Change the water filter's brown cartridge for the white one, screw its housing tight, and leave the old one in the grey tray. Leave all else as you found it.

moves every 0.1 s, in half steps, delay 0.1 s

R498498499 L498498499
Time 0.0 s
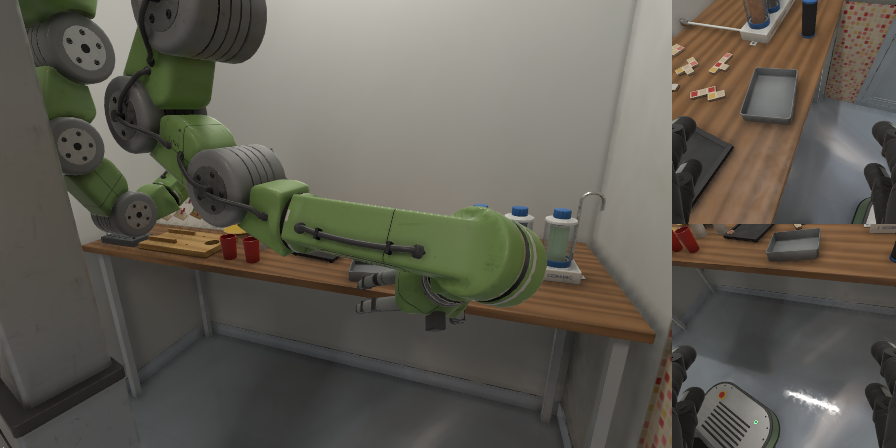C516 R522567371491561578599516499126t518426647i518574647m482574647r482426647e463517362 L462554495577563500493509401126t518574647i518426647m482426647r482574647e381543431

E511501
E536502
R498500499 E569504
E594505
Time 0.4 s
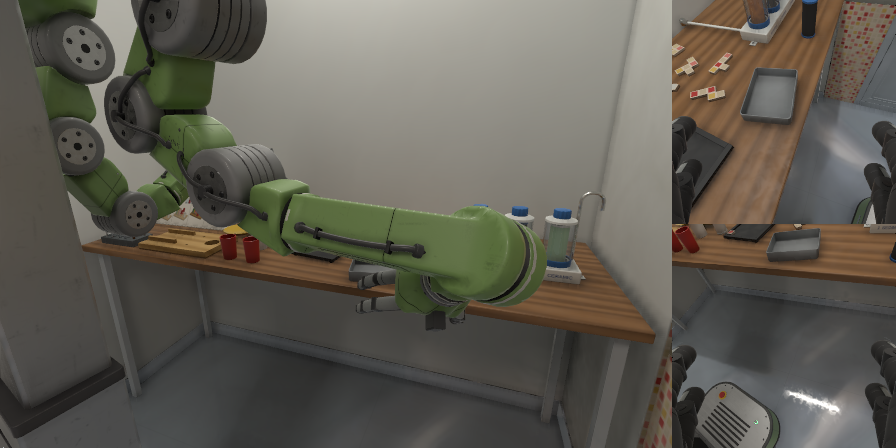C516 R522567371491562578599516499126t518426647i518574647m482574647r482426647e463517362 L462554495577564500493509401126t518574647i518426647m482426647r482574647e381543431

E601505
E584504
E553503
hold
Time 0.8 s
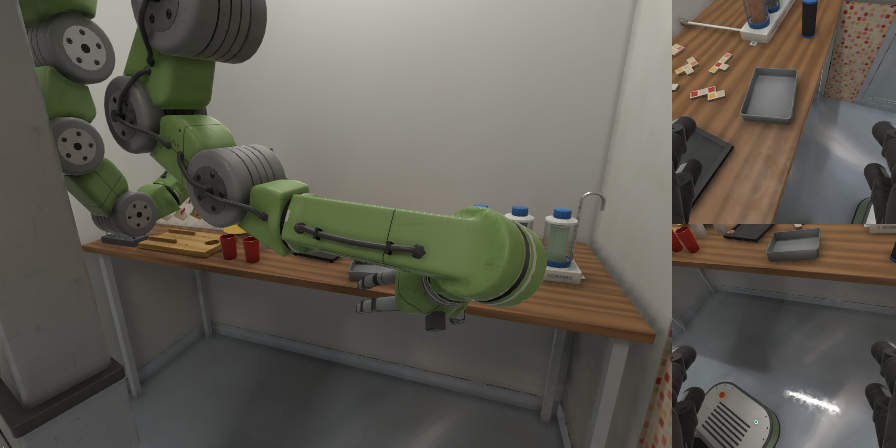C516 R522567371491562578599516499126t518426647i518574647m482574647r482426647e463517362 L462554495577564500493509401126t518574647i518426647m482426647r482574647e381543431

hold
hold
hold
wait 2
B501500500
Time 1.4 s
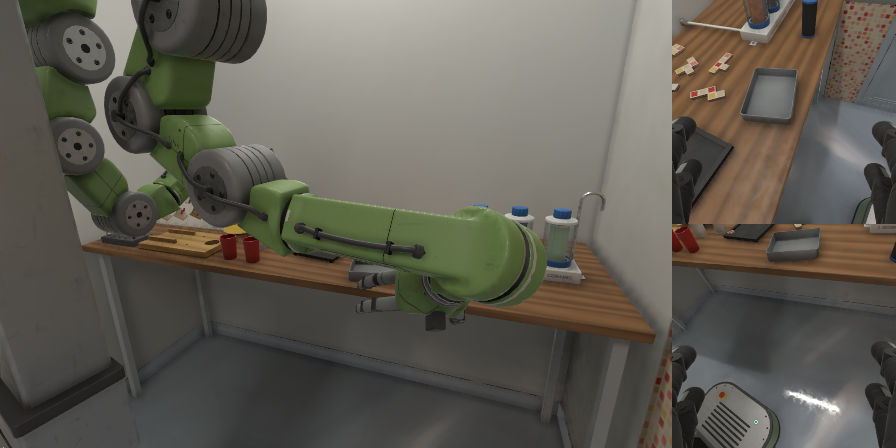C516 R522567371491562578599516499126t518426647i518574647m482574647r482426647e463517362 L462554495577564500493509401126t518574647i518426647m482426647r482574647e381543431

B505498500
B513495500
B522491500
B531489500
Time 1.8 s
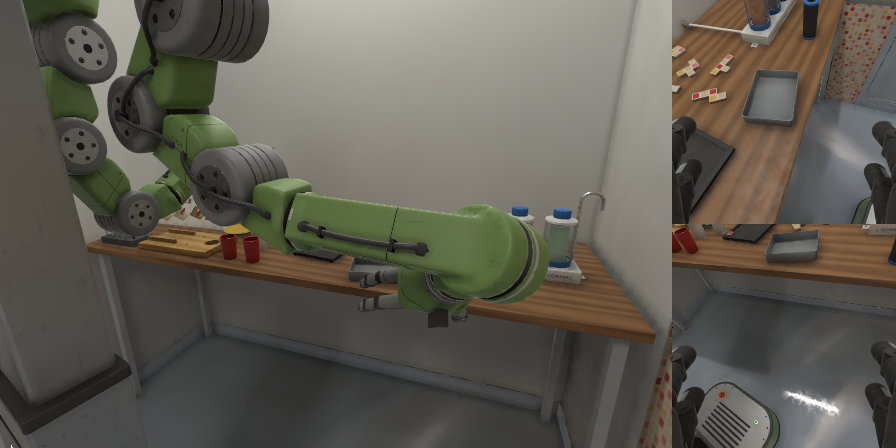C516 R524567372491561578599515499126t518426647i518574647m482574647r482426647e465517363 L464553496578563500493509401126t518574647i518426647m482426647r482574647e383543433

B538486500
B545483500
B551481500
B555480500
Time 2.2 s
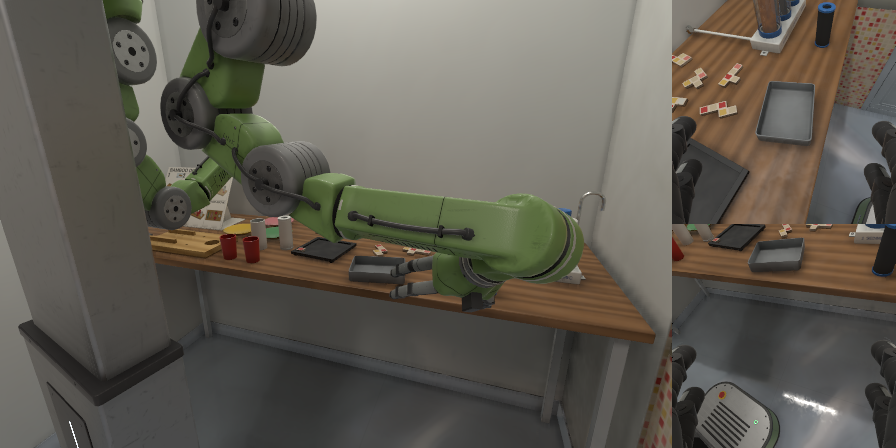C516 R539567383491562578599516499126t518426647i518574647m482574647r482426647e478517372 L479554507577563500493509401126t518574647i518426647m482426647r482574647e397543442

B558479500
B560477500
B561477500
B560477500
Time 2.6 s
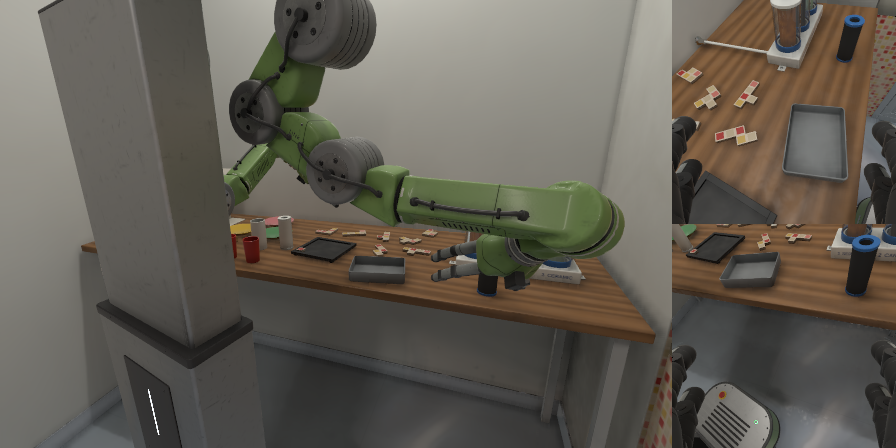C516 R561567397491562578599516499126t518426647i518574647m482574647r482426647e499517386 L501554522577563500493509401126t518574647i518426647m482426647r482574647e418543456

L499500498 B559478500
B556479500
B552481500
B547483500
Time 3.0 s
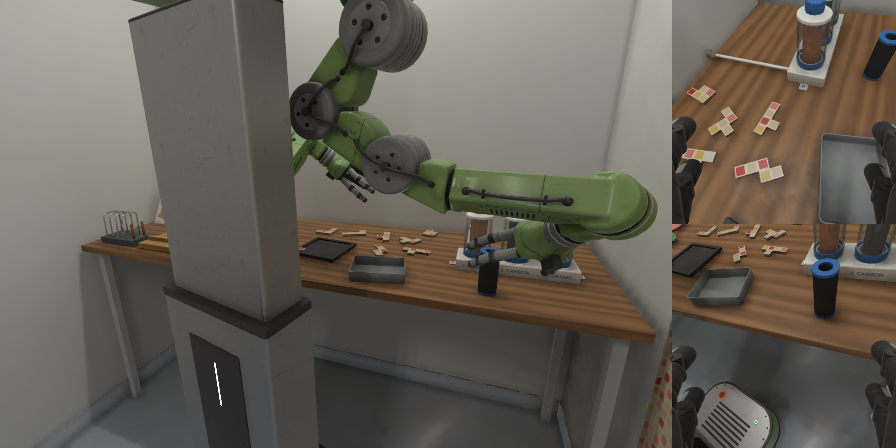C516 R583568412491562578599516499126t518426647i518574647m482574647r482426647e521517401 L523554537577564500493509401126t518574647i518426647m482426647r482574647e439543471

B541485500
B533487500
B525490500
B517494500
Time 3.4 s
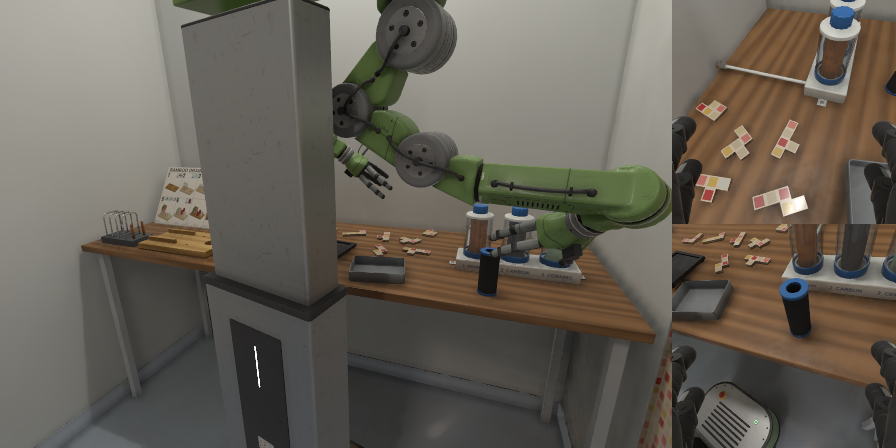C516 R597568422491562578599516499126t518426647i518574647m482574647r482426647e536517412 L537554546577564500493509401126t518574647i518426647m482426647r482574647e455543481

B509497500
hold
hold
hold
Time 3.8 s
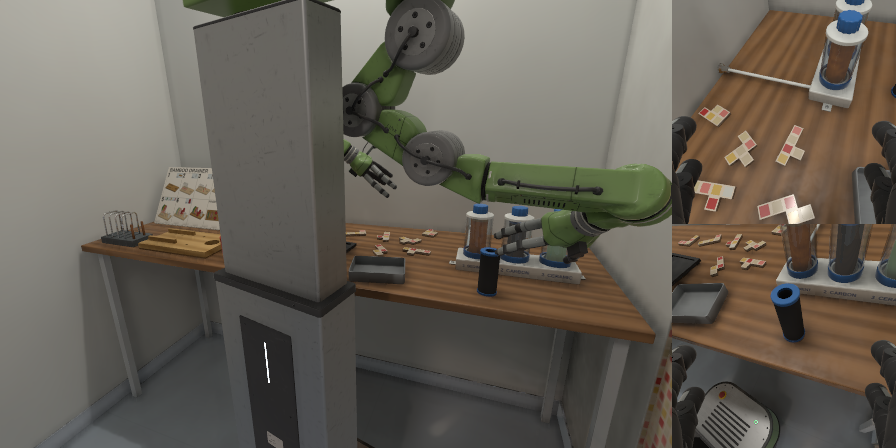C516 R600567424491562578599516499126t518426647i518574647m482574647r482426647e540517415 L540554548577564500493509401126t518574647i518426647m482426647r482574647e459543484

hold
hold
hold
hold
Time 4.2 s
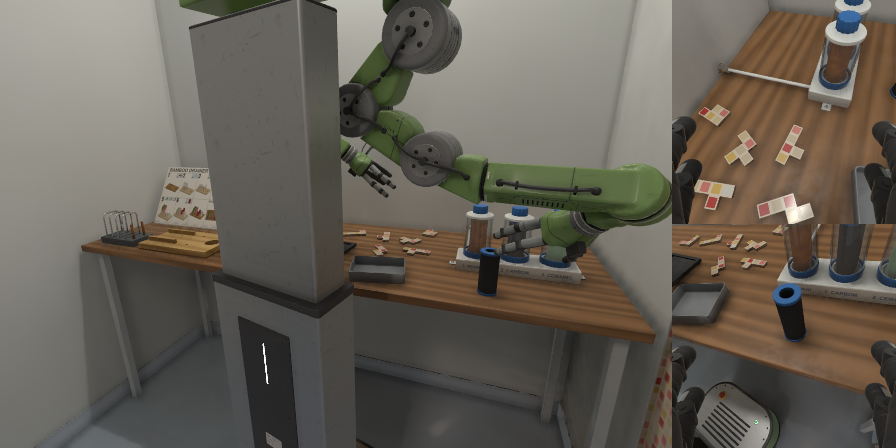C516 R599567424491562578599516499126t518426647i518574647m482574647r482426647e540517414 L539554548577564500493509401126t518574647i518426647m482426647r482574647e459543484

hold
hold
R512496507494500499500t500501500i500499500m500499500r500501500 L497498495508506504500t500499500i500501500m500501500r500499500
R531494520487500499500t500507500i500494500m500494500r500506500 L500500493518512509500t500493500i500507500m500507500r500493500
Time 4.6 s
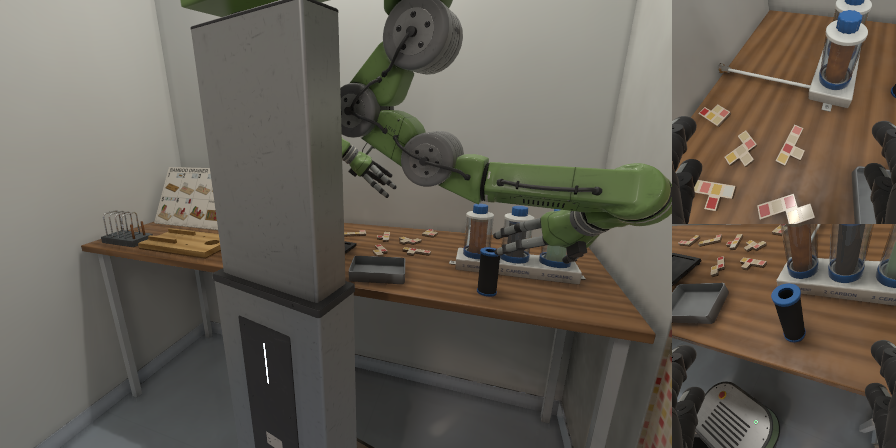C516 R600567424491562578599516499126t518426647i518574647m482574647r482426647e540517415 L540554548577564500493509401126t518574647i518426647m482426647r482574647e459543484

R553492539479500497500t500512500i500488500m500488500r500512500 L504500492530522516500t500488500i500512500m500512500r500488500
R569490553471500496500t500511500i500489500m500489500r500511500 L505502489536530522500t500489500i500511500m500511500r500489500
R579486565467500493500t500508499i500490499m500490499r500510499 L504502488541536525500t500491500i500511500m500511500r500489500
R579484572467500493500t500506500i500489500m500489500r500511500e546510508 L503502486542538527500t500494500i500511500m500511500r500489500
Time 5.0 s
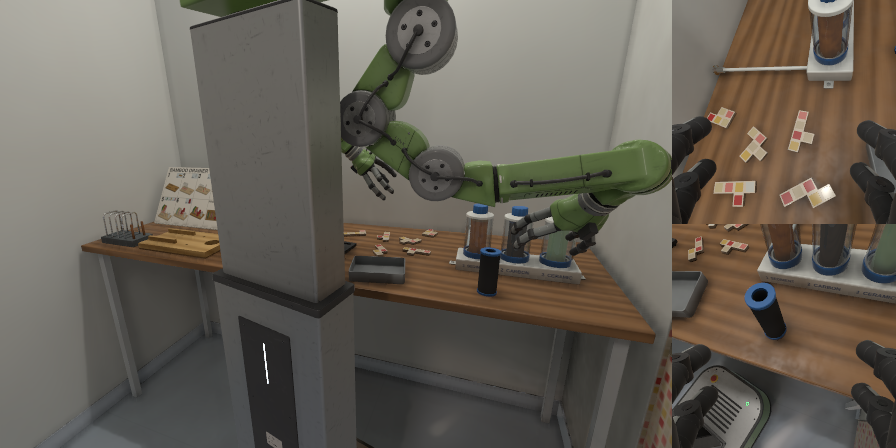C516 R612566432491575566599514497107t518439647i518561647m482561647r482439647e543524415 L540555546569572503473529408106t518561647i518439647m482439647r482561647e460542485

R572484582467502493500t500505500i500489500m500489500r500511500 L504502485542542530500t500496500i500511500m500511500r500489500
R561484591469502494500t500506500i500488500m500488500r500512500 L504502485540544531500t500495500i500511500m500511500r500489500
R546482601472500495500t500507500i500489500m500489500r500511500 L503502486539546529500t500493500i500504500m500504500r500496500
R531482604472500495500t500508500i500489500m500489500r500512500 L503500486536546529500t500492500i500504500m500504500r500496500
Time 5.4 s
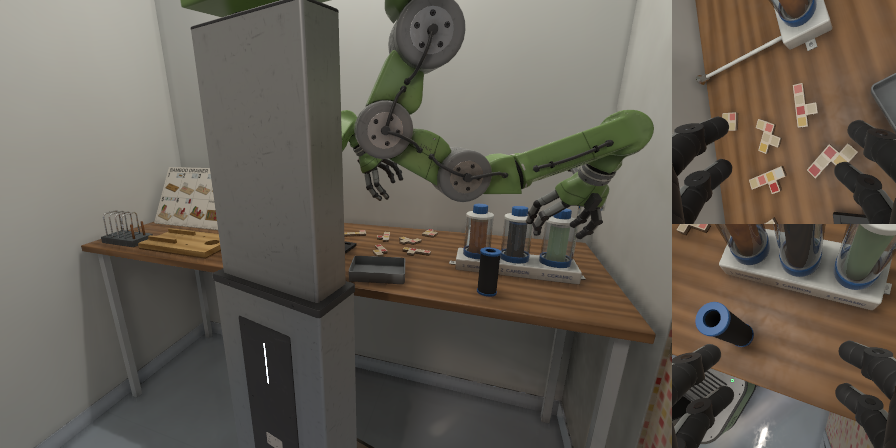C516 R627564449494588547599510494085t518446647i518547647m482547647r482453647e554525418 L541556544554584508441545433086t518554647i518452647m482452647r482548647e464541487

R515482608474500493500t500508500i500489500m500489500r500511500 L503502486533548528500t500491500i500504500m500504500r500496500
R501480610477500494500t500509500i500495500m500495500r500505500 L504504485531552528500t500499500i500507500m500507500r500493500
R486480608478502496500t500509500i500496500m500496500r500504500 L503504486529554526500t500489499i500523497m500523497r500477497
R473480607479502497500t500509500 L502502484527554523500t500499500i500500499m500500499r500500499
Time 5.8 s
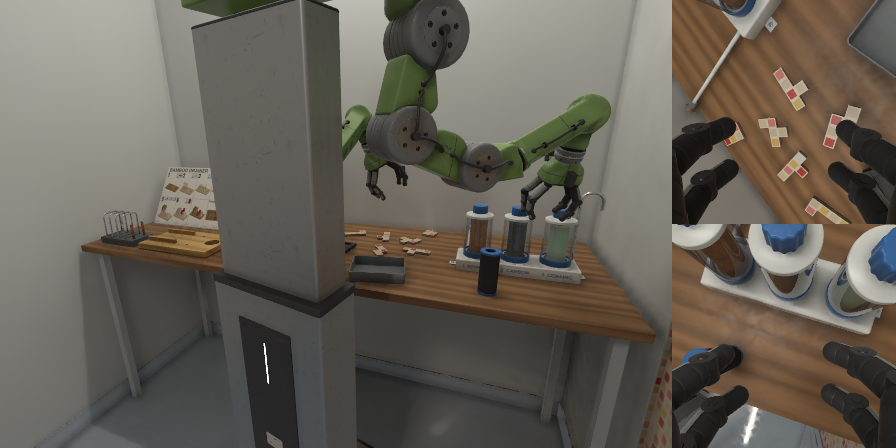C516 R630560472496595530600506493064t518457647i518537647m482537647r482463647e562523427 L542557541540591512414542471073t518547647i518458647m482458647r482542647e468540488

R461478603481500496500t500503500i500492499m500492499r500508499 L502504484526556521500t500499500i500494500m500494500r500506500
R451476600481500496500t500511498i500480496m500480496r500519496e503472558 L502504484525558519500
R444476596482500498500t500502500i500498500m500498500r500501500e497468557 L502504484524560518500
R439476592483500497500i500507501m500507501r500493501e496470558 L502504484523560513500
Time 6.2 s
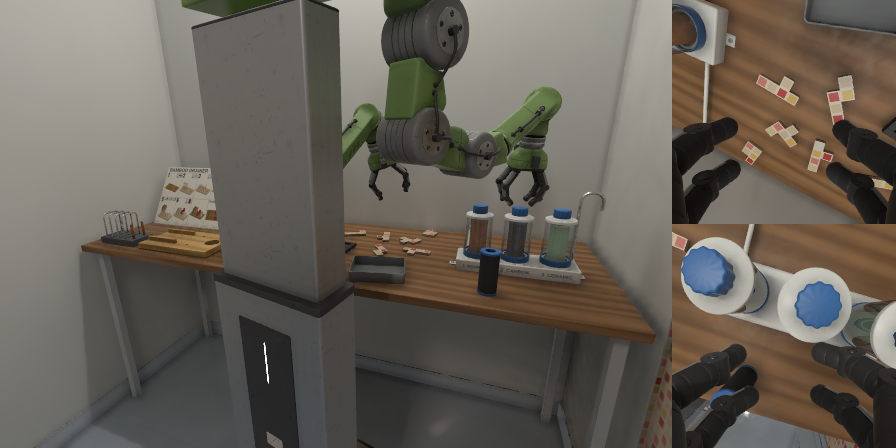C516 R623556493498599514600503492042t518467646i518525645m482525645r482475645e565519438 L542558538532593516406530516071t518544647i518457646m482457646r482543646e471540488

R437480586483498497500e495482561 L502504484522560512500e503508501
R441480578486498497500 L502504484521562510500
R454482560489500498500i500502500m500502500 L502504484522562507500
R466488539493500500500 L502506484522562504500
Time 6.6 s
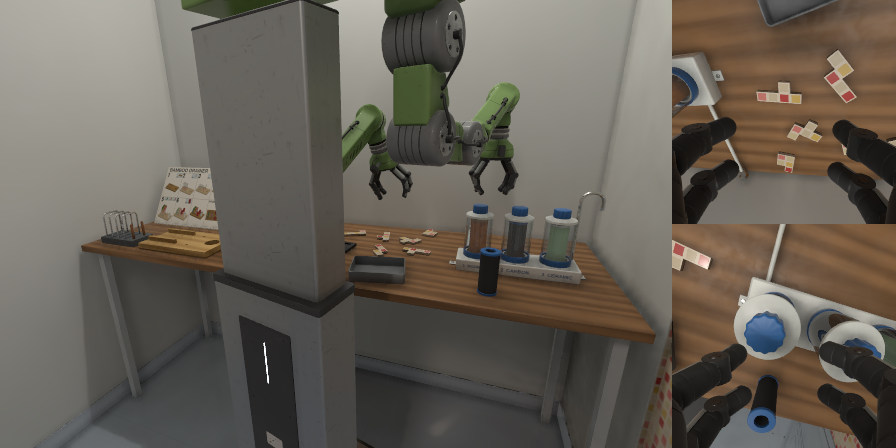C516 R611553510500600503600500493054t518465647i518535647m482535647r482465647e564514451 L543559535532593517421516559071t518544647i518456646m482456646r482544646e471542487

R482492519497500499500 L501504483522560504500
R493496504500500500500 L502502484521554503500
L501502487517542501500
L502502492512530499500
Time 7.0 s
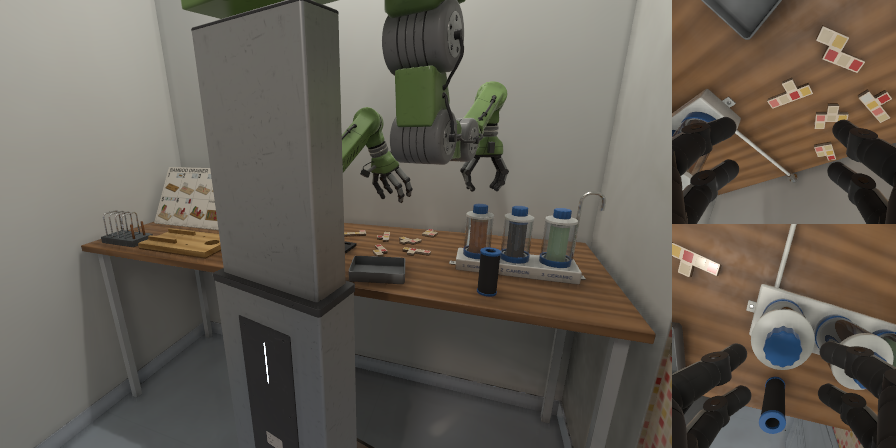C516 R608552515500600500600500492054t518465647i518535647m482535647r482465647e563512456 L544560532537591517451504587071t518544647i518456646m482456646r482544646e468544485

L499502496506516501500
hold
hold
hold
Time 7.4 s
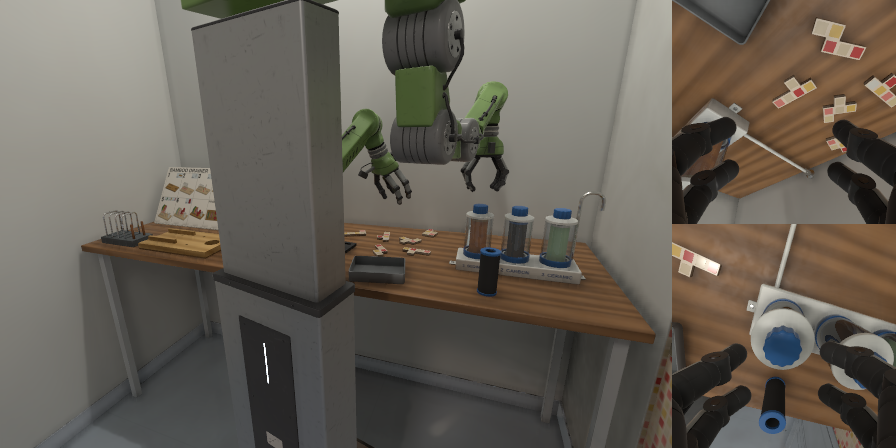C516 R608552514500600500600500492054t518465647i518535647m482535647r482465647e564512456 L544560532538591516460500592071t518544647i518456646m482456646r482544646e467545484

hold
hold
R498498497 L498498497
R497498495 L498496497
L496496498
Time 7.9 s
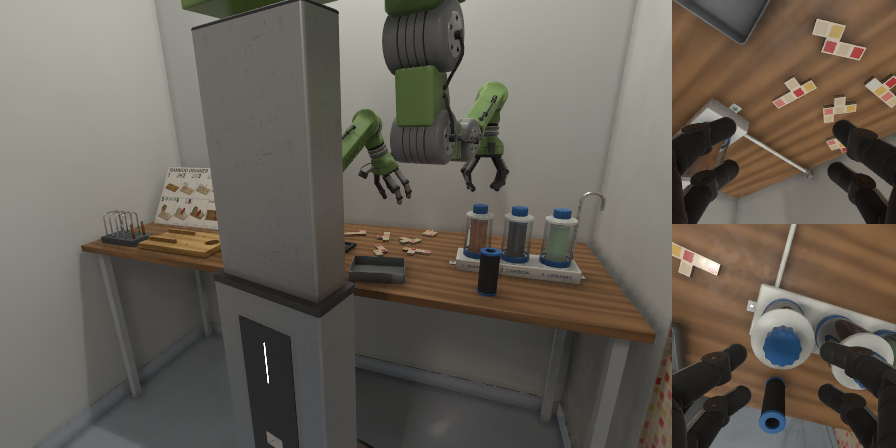C516 R608552514500600500600500492054t518465647i518535647m482535647r482465647e563512456 L544560532538591516460500592071t518544647i518456646m482456646r482544646e467545484

R496498498
hold
L499500498
R499508498
R497526499500502500500
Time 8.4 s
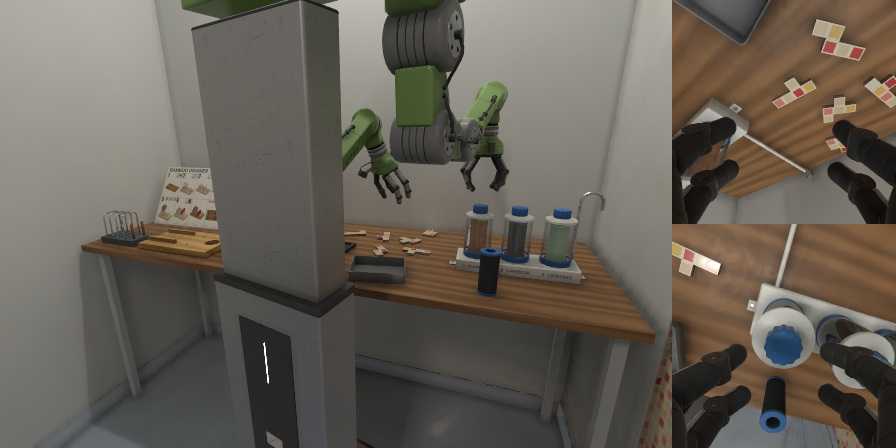C516 R608551514500600500600500492054t518465647i518535647m482535647r482465647e563512455 L544560532538591516460500592071t518544647i518456646m482456646r482544646e467545484

R497548499
R497564499500504500500
R497564499t500506500i500494500m500494500r500506500
R497554499t500511500i500489500m500489500r500511500
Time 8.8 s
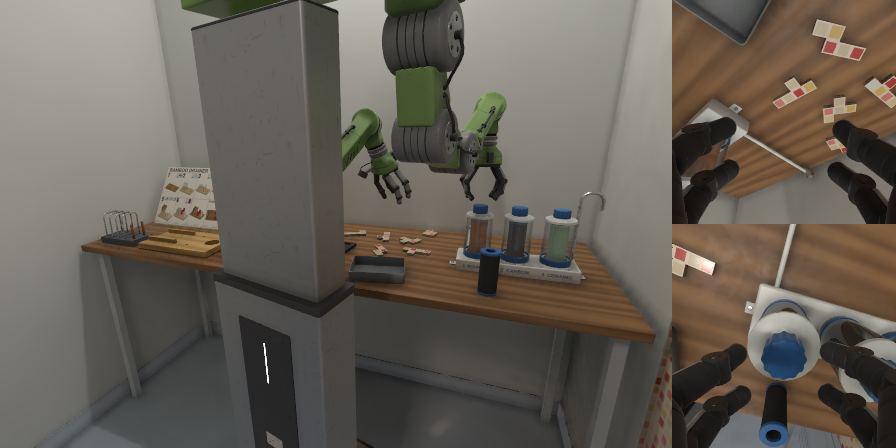C516 R608561514500600500600500491054t518465647i518535647m482535647r482465647e563522456 L544560531538591517460500592071t518544647i518456646m482456646r482544646e467545484

R498536497t500512500i500488500m500488500r500512500
Rt500512500i500488500m500488500r500512500
Rt500505500i500495500m500495500r500505500
Rt500508497i500489496m500488496r500512496
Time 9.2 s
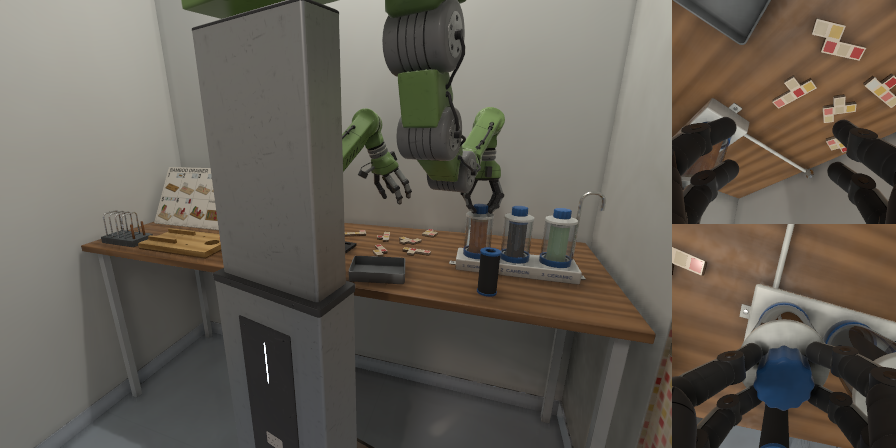C516 R608569514500600500600500490029t518478647i518523647m482523647r482477647e563530456 L544560532538591516460500592071t518544647i518456646m482456646r482544646e467545484

Rt500517492i500475489m500473488r500526488
Rt500521490i500470485m500469484r500530485
Rt500519491i500472487m500471486r500528487
R497496499t499520491i500471486m500470485r500530486
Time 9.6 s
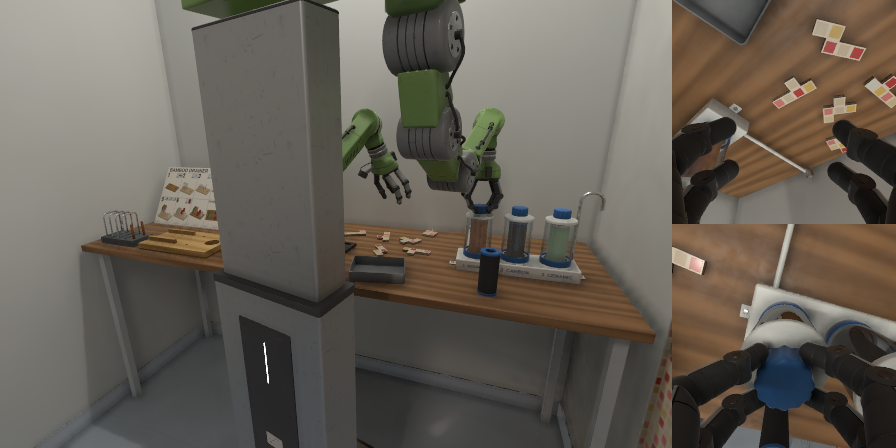C516 R608569514500600500600500490021t519482645i518518645m482520645r482481645e563530455 L544560532538591516460500592071t518544647i518456646m482456646r482544646e467545484

Rt499522489i500468483m500466483r500534483
Rt499525487i500464480m500463479r500537479
R497496499500492500500t499526486i500462478m500461477r500538478
R497496499500478500500
R497496499500456500500
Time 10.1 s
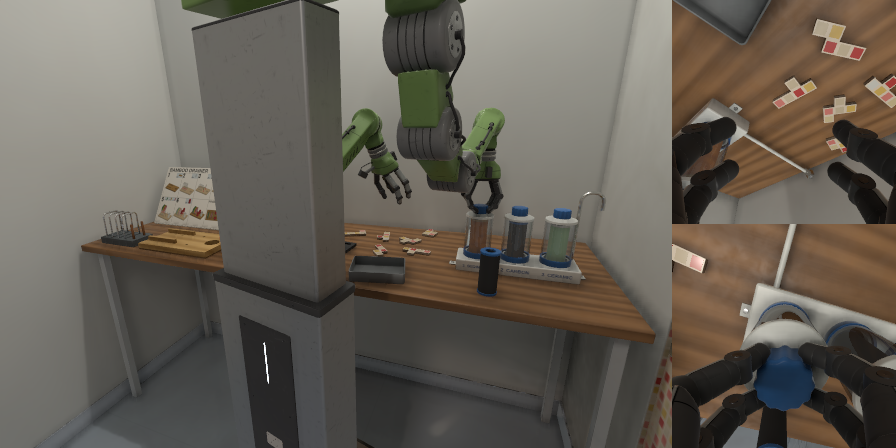C516 R608569514500600500600500494020t519483645i518518645m482519645r482481645e563530456 L544560531538591516460500592071t518544647i518456646m482456646r482544646e467545484

R497496499500436500500
R497494499500416500500
R497494499500400500500
R499496498500390500500
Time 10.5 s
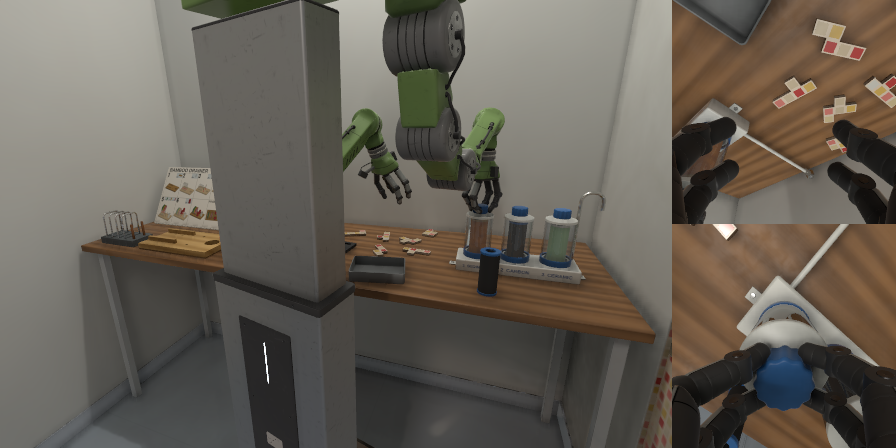C516 R608569514500600500591500542020t519483645i518518645m482519645r482481645e563529455 L544560532538591516460500592071t518544647i518456646m482456646r482544646e467545484

R497494499500386500500t499523488i500466481m500465481r500535481
R497494499500386500500t499525487i500463478m500462478r500538478
R497494499500386500500
R497494499500386500500
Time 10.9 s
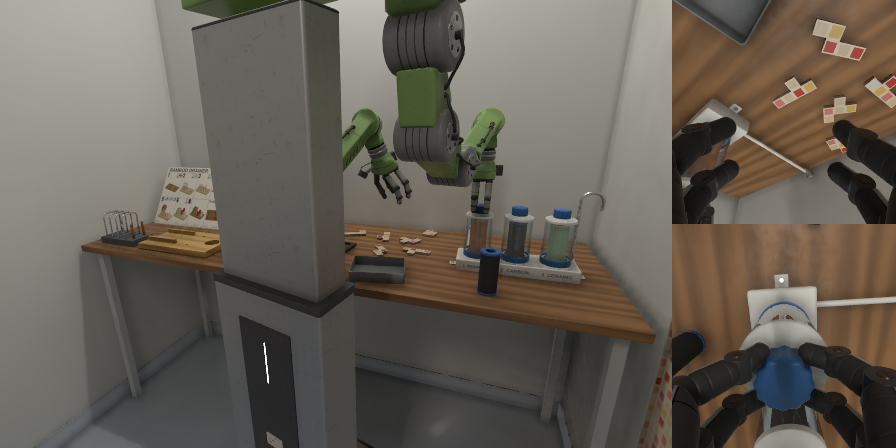C516 R608569514500600500532500595020t519483645i518518645m482519645r482481645e562527455 L544560531538591516460500592071t518544647i518456646m482456646r482544646e467545484

R497494499500386500500
R498494501500386500500
R498494501500388500500
R498494501500388500500
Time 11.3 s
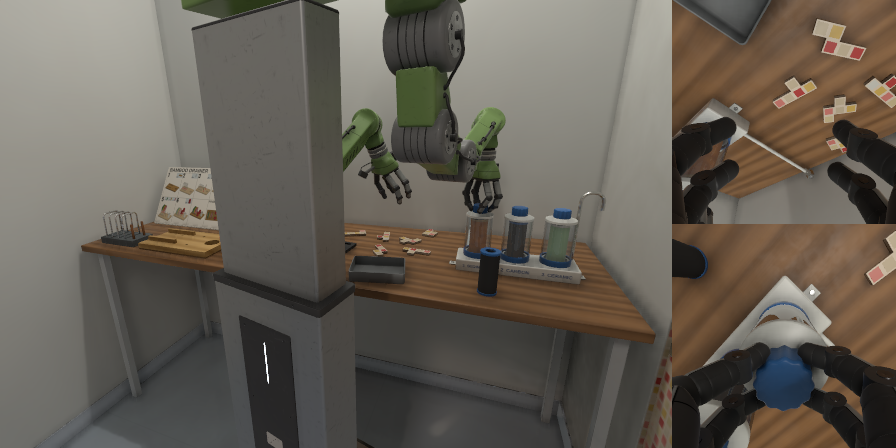C516 R608569514500600500453500588020t519483645i518518645m482519645r482481645e562524454 L544560531538591517460500592071t518544647i518456646m482456646r482544646e467545484

R498494501500386500500
R498494501500386500500
R498494501502386499500
R497494499502386499500
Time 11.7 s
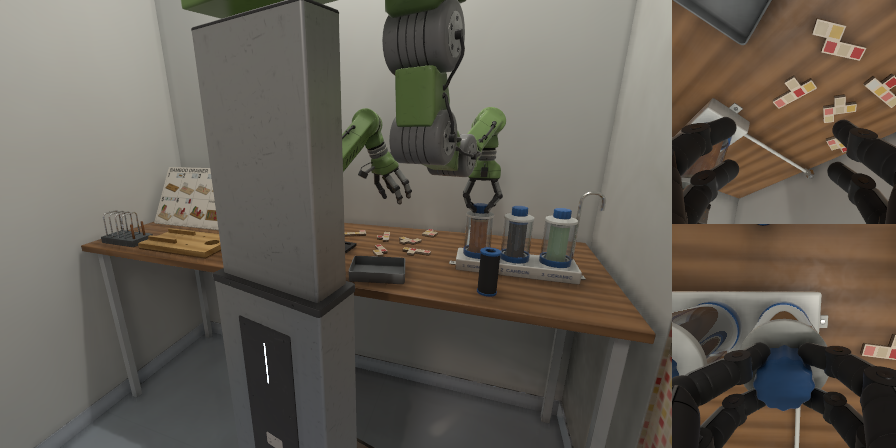C516 R608569514500600500403500526020t519483645i518518645m482519645r482481645e562521454 L544560531538591517460500592071t518544647i518456646m482456646r482544646e467545484

R498494501500386500500
R498494501499388498500
R497494499502388499500
R497494499502386499500
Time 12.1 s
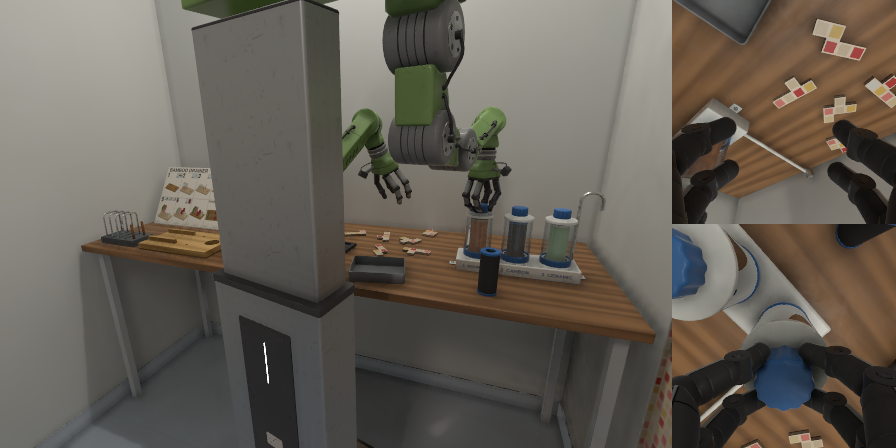C516 R608569514500600500415500448020t519483645i518518645m482519645r482481645e562517453 L544560531538591517460500592071t518544647i518456646m482456646r482544646e467545484

R497494499500386500500
R496494501499386498500
R496494501502386499500
R497494499502386499500i501462478m501461477r501538478
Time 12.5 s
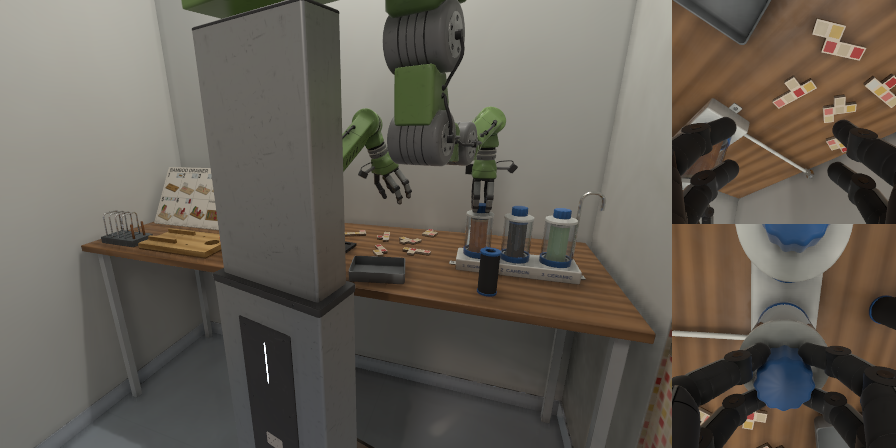C516 R608568514500600500480500402020t519483645i518518645m482519645r482481645e561514453 L544560532538591516460500592071t518544647i518456646m482456646r482544646e467545484

R497494499500388500500
R497494499500388500500i501462478m501461478r501538478
R497494499500386500500i501462478m501461478r501538478
R497494499502386499500i501462478m501461477r501538478
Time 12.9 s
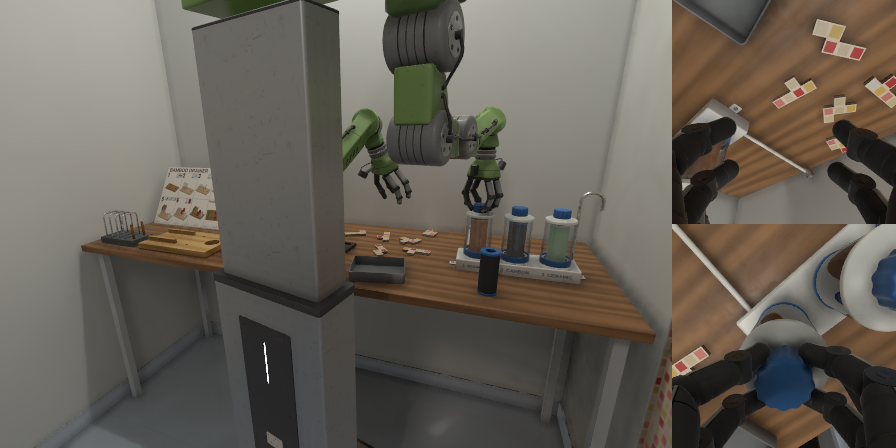C516 R608568514500600500557500418020t519483645i518518645m482519645r482481645e561510453 L544560532538591516460500592071t518544647i518456646m482456646r482544646e467545484

R497494499500386500500i501462478m501461477r501538478
R497496499500394500500i501462478m501461477r501538478
R497496499500406500500t498525487i501462478m501461477r501538478
R497496499500434500500i501462478m501461477r501538478
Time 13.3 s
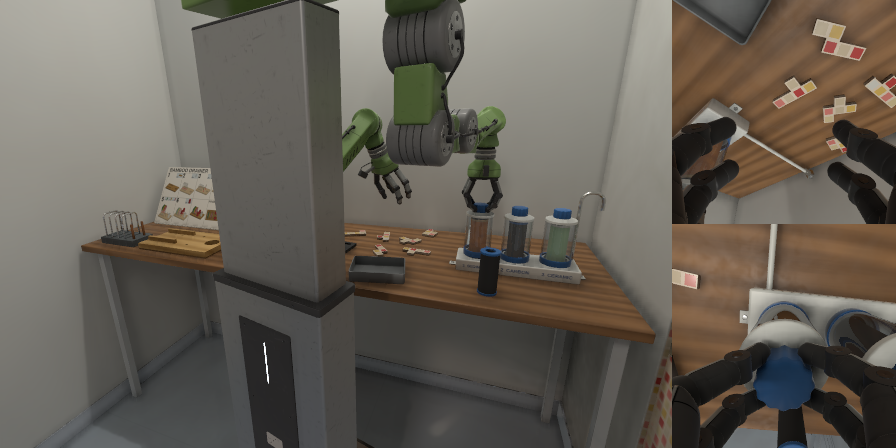C516 R608568514500600500598500482020t519483645i518518645m482519645r482481645e561507453 L544560531538591517460500592071t518544647i518456646m482456646r482544646e467545484

R497496499500468500500i501462478m501461477r501538478
Ri502462478m502461477r502538478
Ri502462478m502461477r502538478
Ri502462478m502461477r502538478
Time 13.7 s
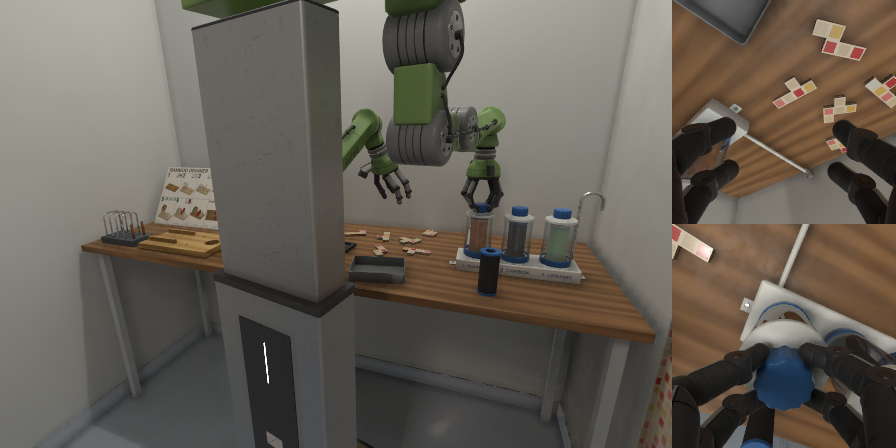C516 R608568514500600500600500504020t519483645i518518645m482519645r482481645e561506452 L544560531538591516460500592071t518544647i518456646m482456646r482544646e467545484

Rt499513494i501479491m501479491r501521491
Rt501500500i500499500m500499500r500501500
R497496499500502500500t500499500i500501500m500501500r500499500
Rt500499500i500501500m500501500r500499500
R497498499500504500500t499499500i500501500m500501500r500499500
R499498498500506500500t500498500i500502500m500502500r500498500
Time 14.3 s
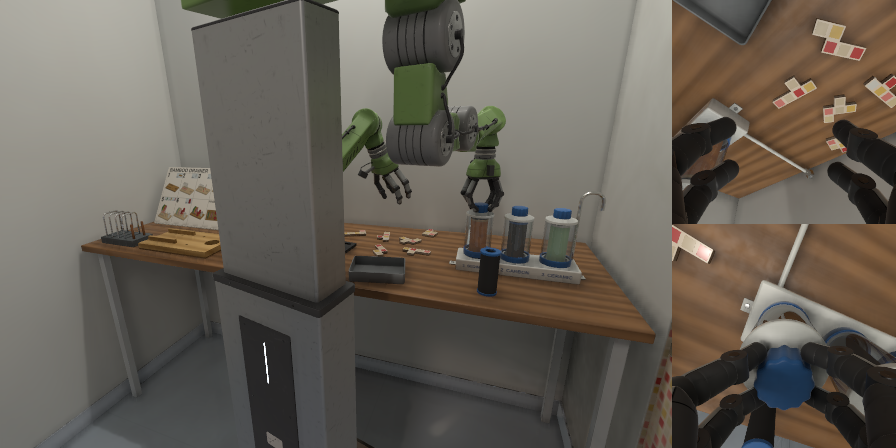C516 R608568514500600500600500503025t519480645i518521646m482522646r482478646e561506453 L544560531538591517460500592071t518544647i518456646m482456646r482544646e467545484

R499498498500520500500t499492500i500508500m500507500r500493500
R497498499500544500500t499490500i500510500m500508500r500491500
R496498498500572500500t499493501i500507501r500493501e500504500
R498498497502596499500i500503501m500502501r500498501
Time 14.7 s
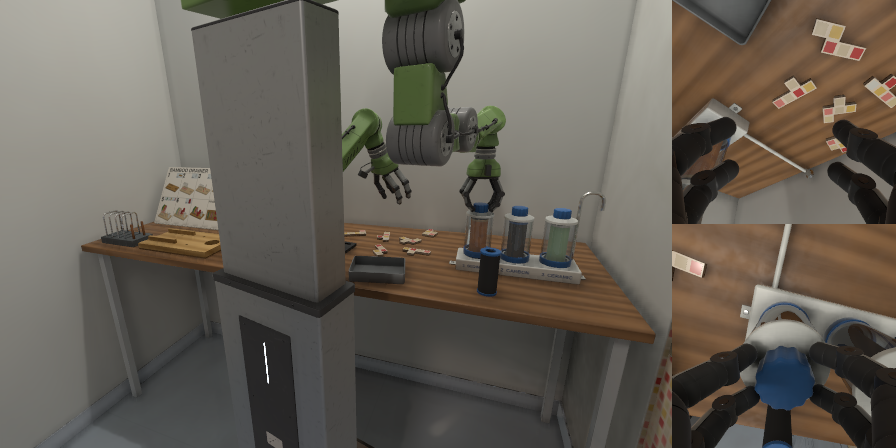C516 R608568514500600500598500481041t518471646i518528646m482528646r482471646e561506453 L544560532538591516460500592071t518544647i518456646m482456646r482544646e467545484

R499498498502610499500t500500501
R499500498500616500500r500501500
R499500498500616500500
R498500497500616500500
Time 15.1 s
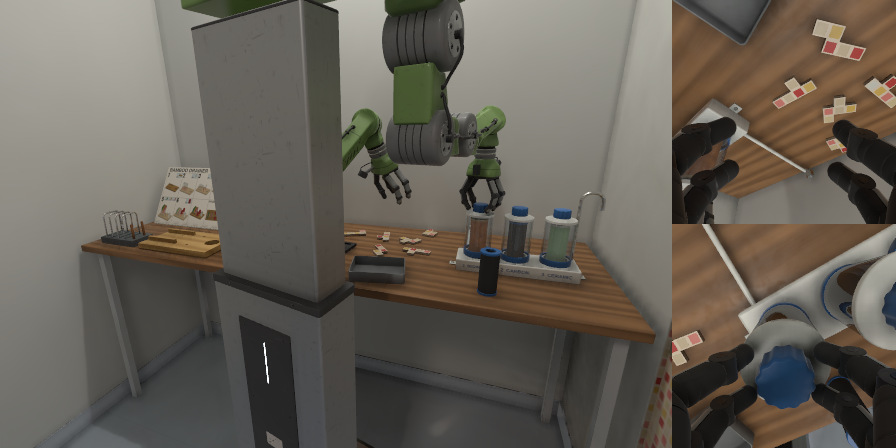C516 R608568514500600500556500417044t518470647i518530647m482530647r482470647e561509453 L544560531538591517460500592071t518544647i518456646m482456646r482544646e467545484

R499498498500616500500
R497498499500616500500
R497498499500616500500
R496500498500616500500
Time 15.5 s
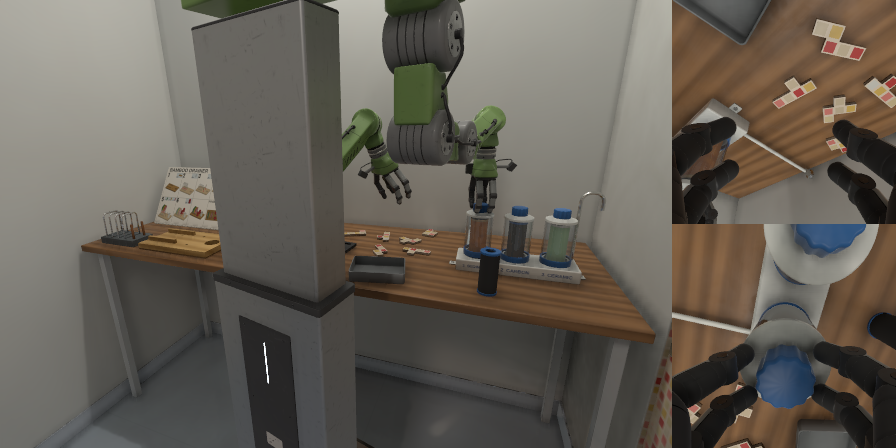C516 R608568514500600500476500403044t518471647i518530647m482529647r482470647e561513453 L544560532538591516460500592071t518544647i518456646m482456646r482544646e467545484

R499498498500616500500
R499498498500616500500
R499498498500616500500e502508503
R499498498500616500500
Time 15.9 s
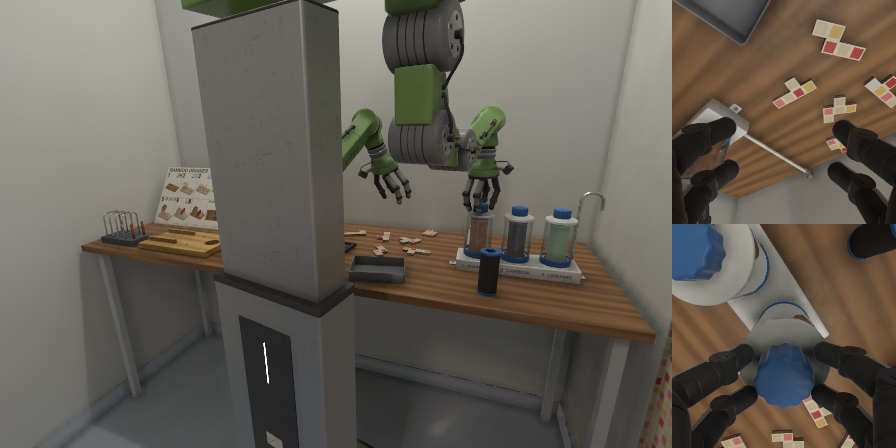C516 R608568514500600500412500453044t518471647i518530647m482529647r482470647e562517453 L544560532538591516460500592071t518544647i518456646m482456646r482544646e467545484

R499498498500616500500
R499500498500616500500
R497498499500616500500
R497498499500616500500
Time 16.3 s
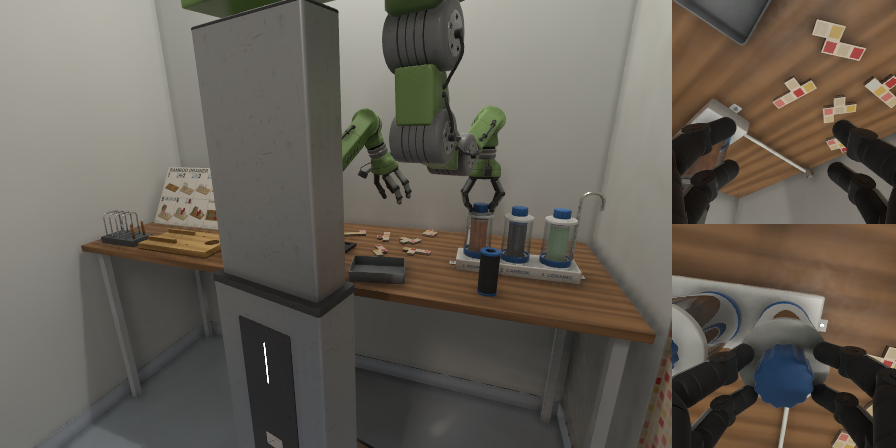C516 R608568514500600500406500534044t518471647i518530647m482529647r482470647e562520454 L544560532538591517460500592071t518544647i518456646m482456646r482544646e467545484

R497498499500616500500
R499498498500616500500
R498498497500616500500
R499498498500616500500
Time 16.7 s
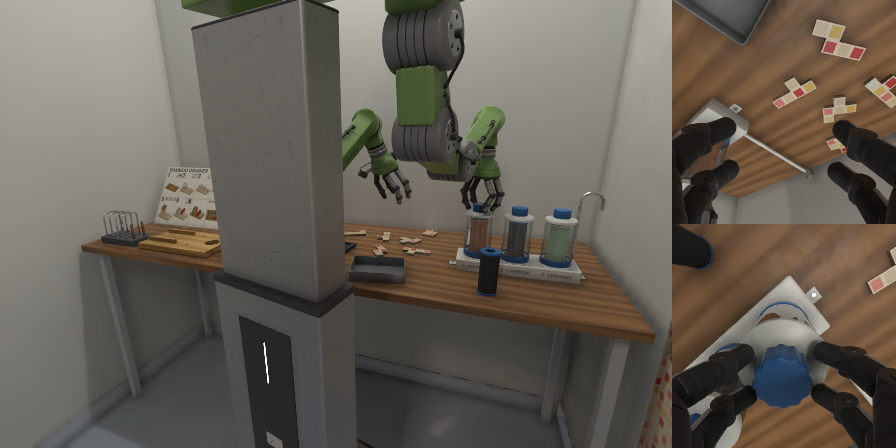C516 R608568514500600500462500592044t518471647i518530647m482529647r482470647e562524455 L544560532538591516460500592071t518544647i518456646m482456646r482544646e467545484

R499498498500616500500
R499498498500616500500
R498500497500614500500
R499498498502614499500
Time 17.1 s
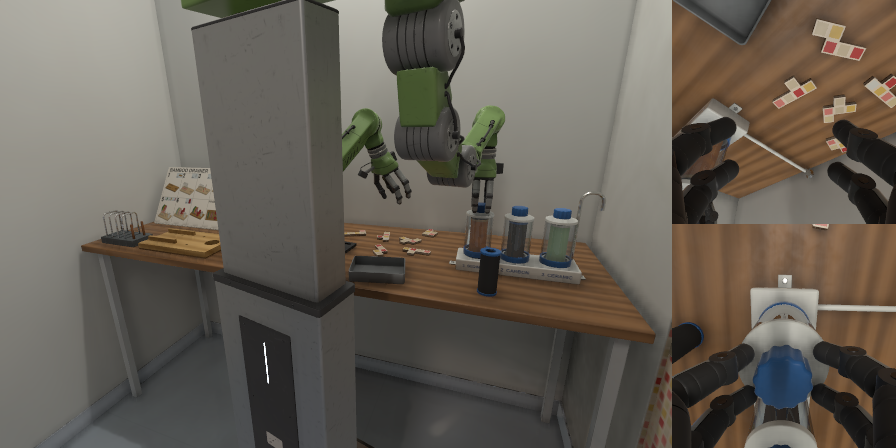C516 R608568514500600500543500590044t518471647i518530647m482529647r482470647e563527455 L544560532538591516460500592071t518544647i518456646m482456646r482544646e467545484

R497498499502616499500
R497498499500616500500
R496500498500608500500e502502503
R499498498500596500500e500496500 Le505506504
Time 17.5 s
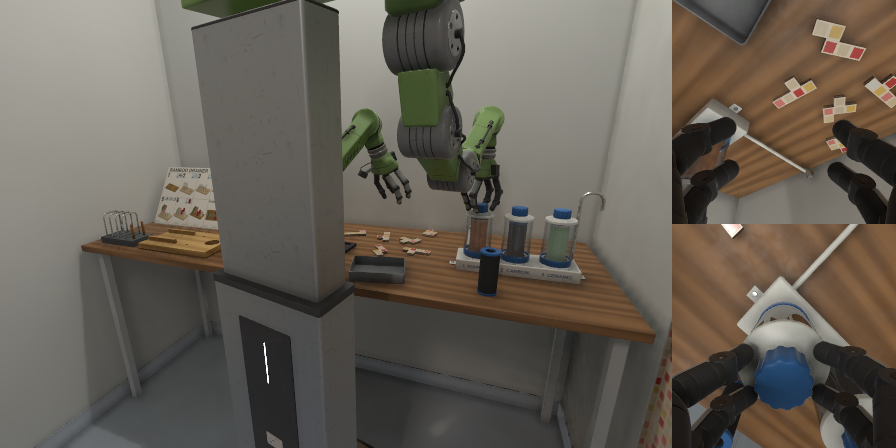C516 R608568514500600500596500530044t518471647i518530647m482529647r482470647e563530456 L544560532538591517460500592071t518544647i518456646m482456646r482544646e467545484

R499498498500568500500
R498500497500532500500
hold
hold
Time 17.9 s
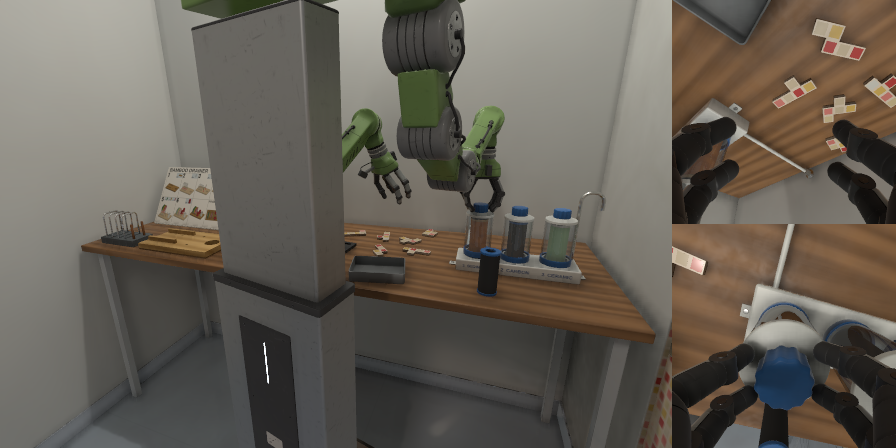C516 R608568514500600500600500490044t518471647i518530647m482529647r482470647e563530456 L544560532538591517460500592071t518544647i518456646m482456646r482544646e467546484

R497498499500500500500t500506500i500494500m500494500r500506500
Rt500512500i500488500m500488500r500511500
Rt500512500i500488500m500487500r500512500
R499498498t500504499i500495499m500494498r500505499
Rt500511495i500483493m500480492r500517493
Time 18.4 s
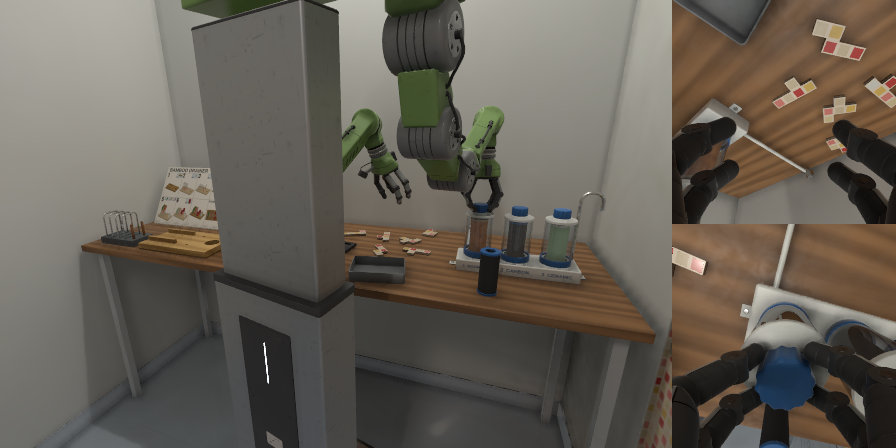C516 R608568514500600500600500490026t518480647i518521647m482523648r482478647e563530456 L544560532538591517460500592071t518544647i518456646m482456646r482544646e467546484

Rt500522489i500469484m500466482r500532484
R499496498500476500500t500528485i500462478m500459476r500539477
R499494498500430500500t500524487i500466481m500463479r500536480
R497494499502396499500t499517492i500475488m500471486r500528486
